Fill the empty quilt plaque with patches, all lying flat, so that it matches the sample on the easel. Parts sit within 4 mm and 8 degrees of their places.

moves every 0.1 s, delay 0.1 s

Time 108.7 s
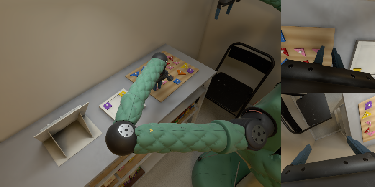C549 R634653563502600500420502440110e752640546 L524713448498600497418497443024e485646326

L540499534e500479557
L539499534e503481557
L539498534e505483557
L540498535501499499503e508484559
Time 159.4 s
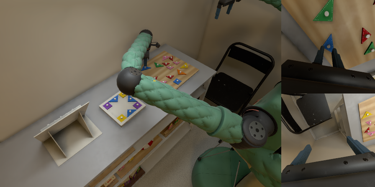C549 R634653564501600500420501440110e753639546 L504718511501600496502496400024e489638387

L500509499
L500509499
L500507498
L500504499
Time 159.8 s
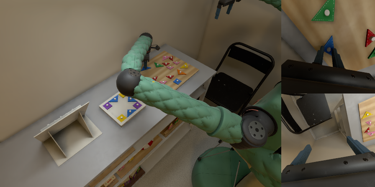C549 R634653564501600500420501440110e753639546 L504723511501600497503497400024e489640387

hold
L500500499
L500499498500500500496
hold
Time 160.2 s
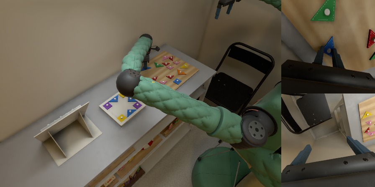C549 R634653564501600500420501440110e753639546 L504725511501600497503497400024e489641388

L500498499500500500496
hold
L500499499500500500496
hold
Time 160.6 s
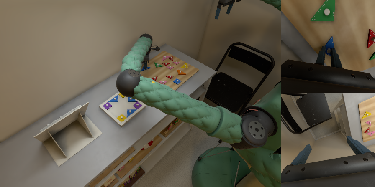C549 R634653564501600500420501440110e753639546 L504725511501600497503497400017e489641388

L500499498500500500497
hold
L500498499500500500497
hold
hold
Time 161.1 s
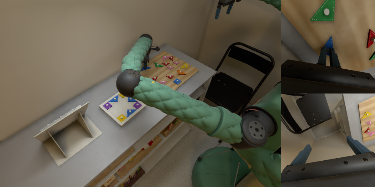C549 R634653564501600500420501440110e753639546 L504725511501600496503496400011e489641388

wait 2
L499499498
hold
L499499498
L499499498
hold
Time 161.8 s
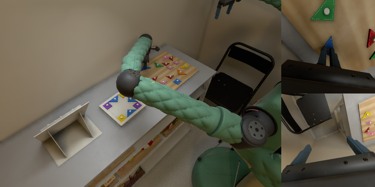C549 R634653564501600500420501440110e753639546 L504725511501600496503496400011e489641387

hold
L500493499
L500487499
L500478497e503493503
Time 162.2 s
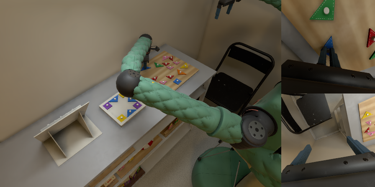C549 R634654564501600500420501440110e753639546 L504724510501600496503496400011e489641387

L499474494500502500500e503491500
L496475489501504500500
L493482484500505500500
L489490477500507500500
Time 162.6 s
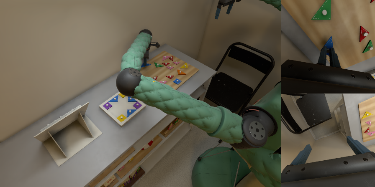C549 R634653564501600500420501440110e753639546 L503715509501600497500497400011e489637384

L487496471500509500500
L484499463500512500500e492508470
L481499457500514500500e492509464
L479499452500516500500e492511459
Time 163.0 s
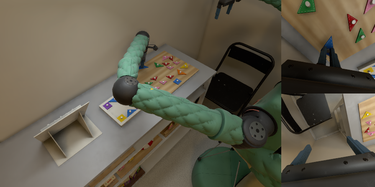C549 R634654564501600500420501440110e753640546 L498713498500600497488497401011e486638372

L478499450500516500500e492514457
L479499450500517500500e494515457
L479500450499517500500e496515458
L479499450499517500500e498516457
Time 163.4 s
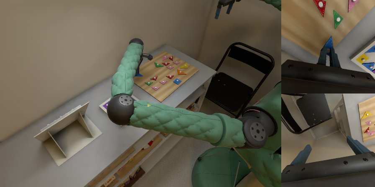C549 R634653563501600501420501440110e753639546 L489713478499600498465497406011e483643351

L479498450500516500500e499516457
L478499449500516500500e501518456
L478499448499517500500e503519457
L478498449499517500500e505520459
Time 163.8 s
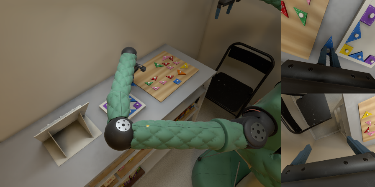C549 R634653563501600501420501440110e753639546 L480713457499600498443497418011e483650330

L479497450500517500500e506520460
L479498450500517500500e508520460
L479498451499516500500e509519464
L480498453499515500500e509520467
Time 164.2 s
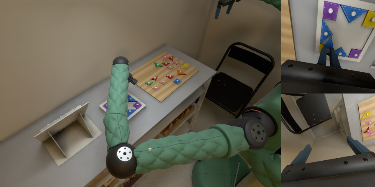C549 R634653563501600501420502440110e753639546 L471713436498600498425498434011e486659310

L482498456499514500500e509519470
L484498462500513501500e509515476
L487500468500511501500
L490502476500508500500
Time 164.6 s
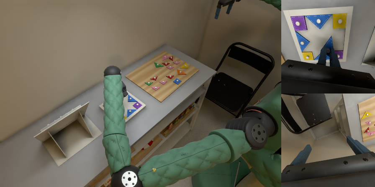C549 R634653563502600501420502440110e753639546 L463713418498600498413497451011e491668295

L493507482499506500500
L496512489
L498513495500502501500
L500510498500501500500
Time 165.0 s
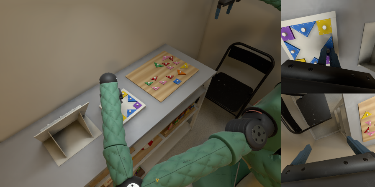C549 R634653563502600501420502440110e752640546 L459717410498600498409497459011e494673289

L501507499
hold
L501500500
hold
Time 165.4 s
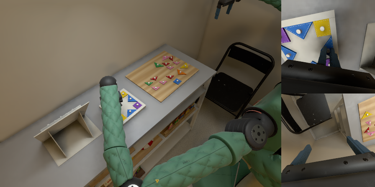C549 R634653563502600501420502440110e752640546 L459721410498600498408497460011e494674288

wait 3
L502497500
L503497501
hold
hold
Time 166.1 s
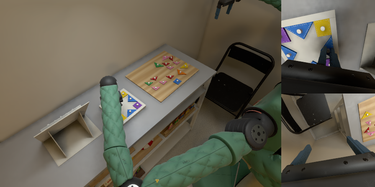C549 R634653563502600501420502440110e752640546 L459721410498600498408497460011e494674288

hold
L501499500
L501501500
L501502500
L501502500
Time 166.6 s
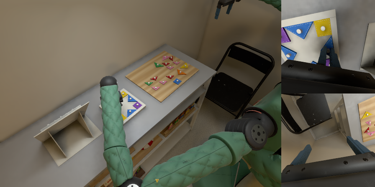C549 R634653563502600501420502440110e752640546 L459721410498600498408497460011e494674288

L501501500
L502501500
hold
hold
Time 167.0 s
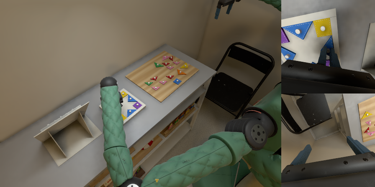C549 R634653563502600501420502440110e752640546 L459723410498600498408497460011e494674288

hold
L500498499
hold
L500498498
hold
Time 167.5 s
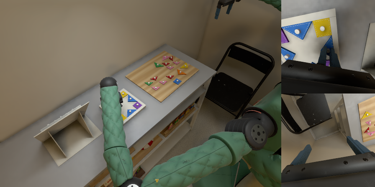C549 R634653563502600501420502440110e752640546 L459723410498600498408497460011e494674288

L501499499
hold
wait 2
L501498499500500501508
hold
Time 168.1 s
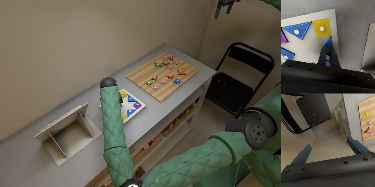C549 R634653563502600501420502440110e752640546 L459723410498600498408497460011e494674288

hold
hold
hold
hold
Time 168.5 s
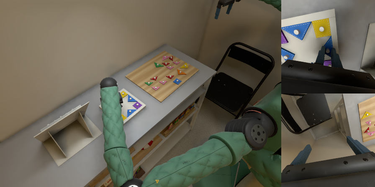C549 R634653563502600501420502440110e752640546 L459723410497600498408497460019e494674288

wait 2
L501493500
L501488500
L503481502500499500500
L506478504
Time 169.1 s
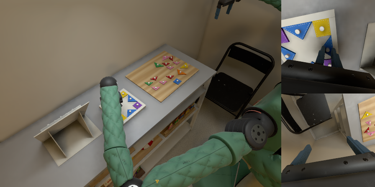C549 R634653563502600501420502440110e752640546 L459721410497600498408497460019e494674288

L511480508500498500500
L517484512500497500504
L524491517500496500500e493486516
L530495522500494500500e492484519
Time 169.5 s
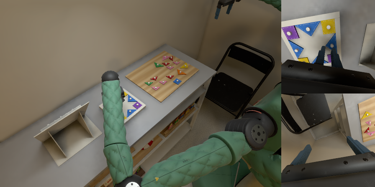C549 R634653563502600501420502440110e752640546 L463714413497600498410497457019e493672290

L536498526500493500500e491482523
L540499530500492500500
L541498531500492500500
L541498531500492500500
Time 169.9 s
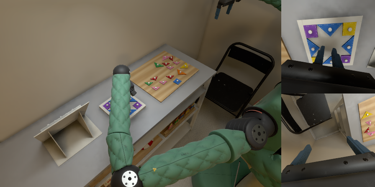C549 R634653563502600500420502440110e753640546 L476713423497600498414496449023e490666298

L541498531500492500500e490479535
L541498531501493500500e491477537
L541498532501493500500e492478539
L542498533500492499500e492479543
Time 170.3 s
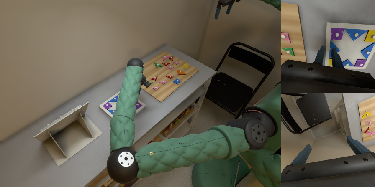C549 R634653563502600500420502440110e752639546 L492713436497600497421496439023e487658310

L541498532500492499500e493480545
L540497531501492500500e495480544
L537499527501493500500e496482541
L532501523500494500504e497486538
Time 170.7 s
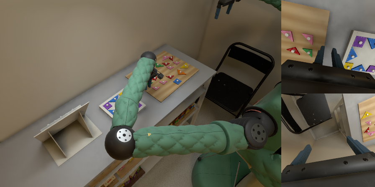C549 R634653563502600500420502440110e752639546 L509713450497600497428496431023e484649326

L526504519500495500500e498490533
L519509514e498496526
L511513508501498499497e498501519
L506515504
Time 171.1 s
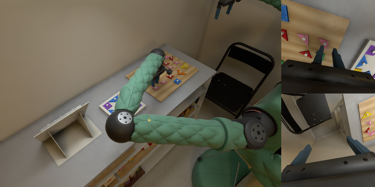C549 R634654564502600500420501440110e752640546 L520715458497600497433496426027e484645338

L503513500
L501510499500500500500
L500509499
L500509500
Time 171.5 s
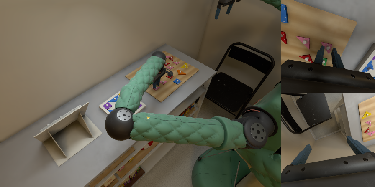C549 R634653563501600500420501440110e753639546 L522721459498600497434497425024e483646341

L501507500
L501504499
L500501499
L500500499
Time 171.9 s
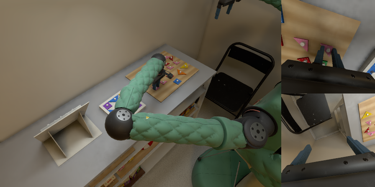C549 R634653563501600500420501440110e753639546 L522725460498600497434497425024e482648341

L501499499500500500496
hold
hold
L500499500500500500496
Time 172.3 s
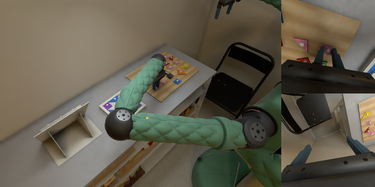C549 R634653563501600500420501440110e753639546 L522725460498600497434497425021e482648341

hold
L500499499500500500496
hold
L501498499500500500497
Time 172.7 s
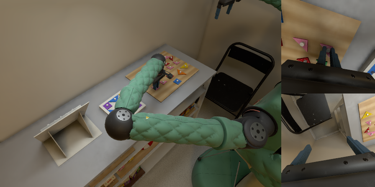C549 R634653563501600500420501440110e753639546 L521725460498600497434497425013e482648341

hold
L501498499500500500497
L500499499
hold
hold
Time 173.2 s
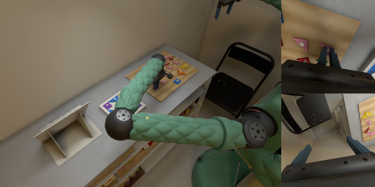C549 R634653563501600500420501440110e753639546 L521725460498600497434497425011e482648341

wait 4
L500499499
hold
hold
L501499499
L501498499
L501493499
L500486499
L498478498e502492500
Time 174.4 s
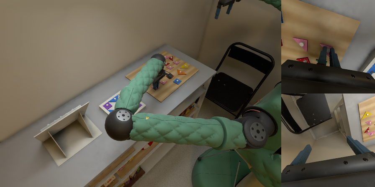C549 R634653563502600500420501440110e753639546 L521724459498600497434497425011e482648341

L496475496e503491497
L489477493
L481482489
L471489485
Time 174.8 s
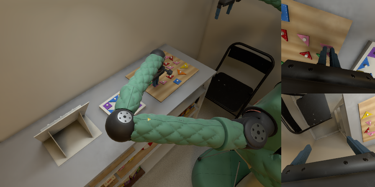C549 R634653563501600500420501440110e752640546 L519716458498600497434497425011e484645337

L464496480500499501500
L458499478e501513474
L455499476e502512474
L454498476500500500500e502513475
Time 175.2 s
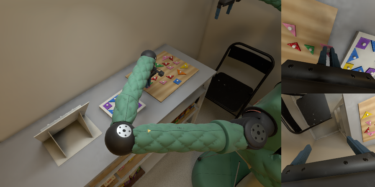C549 R634653563502600500420501440110e752640546 L505713451498600497435496424011e484650326

L454498476e502514477
L453499476e503513480
L454499476e503512482
L455498476500499501500e503510485
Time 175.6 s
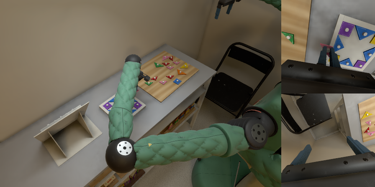C549 R634653563502600501420502440110e753640546 L485713441498600497434497425011e486656314

L456498477e502508488
L458499478e502508491
L463499481e501505495
L470503484
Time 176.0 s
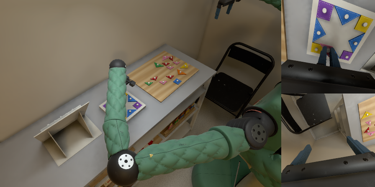C549 R634653563502600501420502440110e753639546 L466713432498600498435497424011e487661306

L478505488
L487511492
L493513495
L498511498
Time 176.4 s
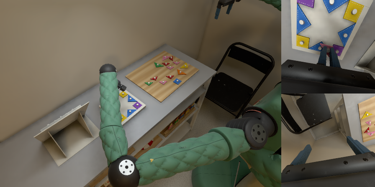C549 R634653563502600501420502440110e753640546 L456716426498600497435497424011e488664303

L501507499
L502503500
hold
hold
